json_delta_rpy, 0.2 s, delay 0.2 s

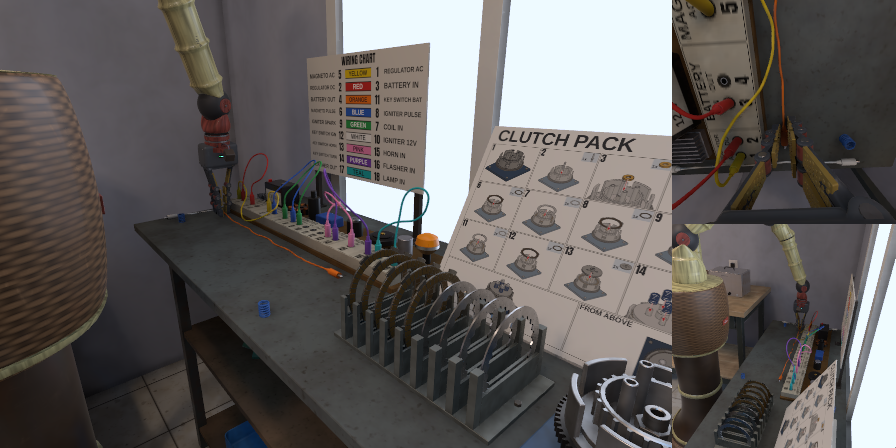R 545 348 26, 1 11 -99, -100 3 0, 11. Camera 104 -704 330, 59 74 -31, 77 -63 -3

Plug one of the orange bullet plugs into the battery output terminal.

{"arm": {"position": {"x": -13.3, "y": -6.0, "z": 27.7}, "rotation": {"roll": -9.0, "pitch": -0.1, "yaw": 9.8}, "grip": 0.00}}
